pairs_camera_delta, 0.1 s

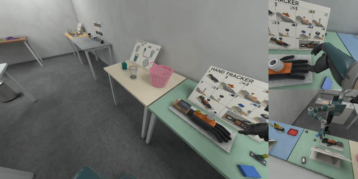R 537 194 427, -11 43 90, 96 -19 21, 46, tips 15 16 125, 24 75 125, 6 80 126, -10 41 66, -21 39 60. Base. Camera 1346, 0 -75 -66

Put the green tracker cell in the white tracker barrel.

position x=+34 y=+23 z=-19 rotation rx=-9.1 ry=-0.1 rz=-4.1 grip=-5 thumb thumb_x=+0 thumb_y=+2 thumb_z=+0 index index_x=+0 index_y=-3 index_z=+0 middle middle_x=+0 middle_y=-5 middle_z=+0 ring ring_x=+0 ring_y=+0 ring_z=+0 little little_x=+0 little_y=+0 little_z=-1 | base forward=+0 left=+0 turn_left=+0.0
